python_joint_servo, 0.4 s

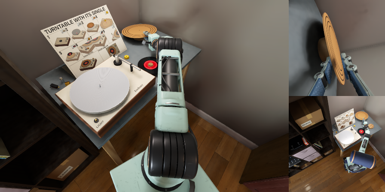R joints 34 78 0 51 -47 -37 -55, 846 -397 886, 97 -13 -18, 18 -3 98, 24. Torso joints 313. Base. Head -29 53. Camera -16 99 1441, 52 -29 -80, -49 -87 0
arm.servo_j([0.588, 1.355, 0.003, 0.897, -0.812, -0.641, -0.961])
arm.gripper.move(0.024)
torso.move(0.313)
base.move(0.000, 0.000, 0.000)
head.move(-0.512, 0.929)

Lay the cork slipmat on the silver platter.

arm.servo_j([0.586, 1.359, 0.003, 0.889, -0.814, -0.637, -0.957])
arm.gripper.move(0.000)
